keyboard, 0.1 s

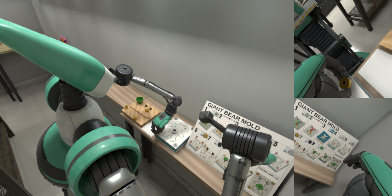R 249 441 258, 0 100 0, 83 0 55, 96, tips 15 -12 123, 21 106 124, 4 106 125, -13 107 122, -28 104 102. L 47 741 664, 0 100 0, 90 0 43, 22, tips 15 -28 124, 24 -65 125, 6 -65 125, -10 -43 56, -22 -42 51. Base. Camera 810, -2 60 80, 100 3 0

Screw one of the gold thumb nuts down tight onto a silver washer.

L> f1 q11 z2 index 0 -1 0 middle 0 -1 0
